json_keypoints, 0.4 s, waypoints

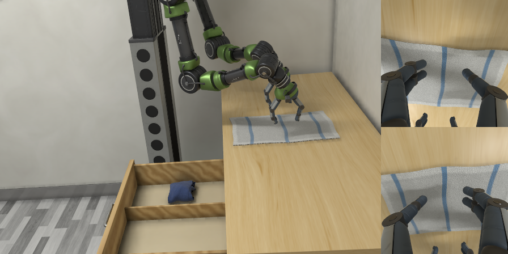R 506 -351 865, 0 0 -100, -99 -13 0, 69, tips 0 -43 146, 12 43 147, -12 42 147. L 483 -175 868, 1 0 -100, 99 13 1, 69, tips 0 44 145, 12 -42 146, -12 -42 146. Base. Camera 455 -1902 1597, -19 88 -43, 98 17 -10
{"right": {"points": [505.7, -350.6, 984.8, 549.7, -344.8, 864.8, 461.6, -356.3, 864.8], "thumb": [0.0, -43.1, 145.6], "index": [11.5, 43.4, 147.0], "middle": [-11.5, 42.4, 146.7]}, "left": {"points": [482.7, -175.3, 987.6, 527.3, -169.3, 867.9, 439.4, -181.1, 867.4], "thumb": [0.0, 43.6, 145.3], "index": [11.5, -42.1, 146.5], "middle": [-11.5, -42.2, 146.3]}, "base": [0.0, 0.0, 0.000]}

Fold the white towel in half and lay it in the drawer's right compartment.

{"right": {"points": [502.7, -352.8, 942.9, 540.6, -349.6, 823.0, 465.8, -358.9, 822.9], "thumb": [0.0, -35.8, 145.6], "index": [11.5, 37.4, 147.0], "middle": [-11.5, 35.2, 146.7]}, "left": {"points": [480.7, -180.2, 943.8, 517.9, -174.9, 823.8, 443.5, -185.3, 823.8], "thumb": [0.0, 36.3, 145.3], "index": [11.5, -34.9, 146.5], "middle": [-11.5, -35.0, 146.4]}, "base": [-0.5, -0.2, 0.000]}
